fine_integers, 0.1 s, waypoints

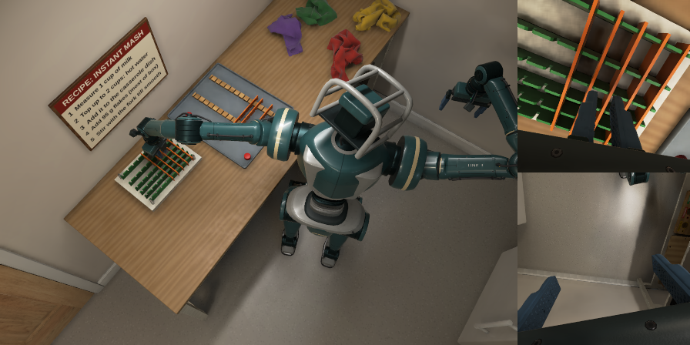R 313 -365 1160, 0 0 -100, 0 100 0, 110. L -12 716 895, 0 0 -100, 98 -21 0, 17. Base. Camera -610 72 2379, 38 14 -91, 27 -96 -3
31315,-36462,116033,-1,31414,-10,11000,-1196,71648,89461,-24446,-19711,55,1668,0,0,0

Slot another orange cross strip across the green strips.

31320,-36445,116084,0,31415,1,11000,928,69908,89474,-23542,-20827,72,1668,8,-48,-8
